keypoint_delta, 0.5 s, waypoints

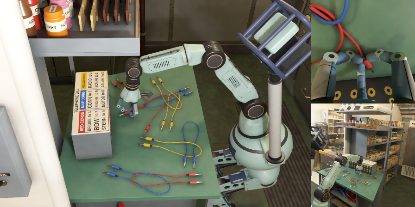R -111 1113 1224, -12 99 -7, -43 -12 -90, 7, tips 0 -9 129, 13 9 131, -10 0 129. Base. Camera 1112, 1 65 76, 100 -2 0

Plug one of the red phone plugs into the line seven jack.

R505465509491498494493499509t500509496i481488486m515497490 B500500500
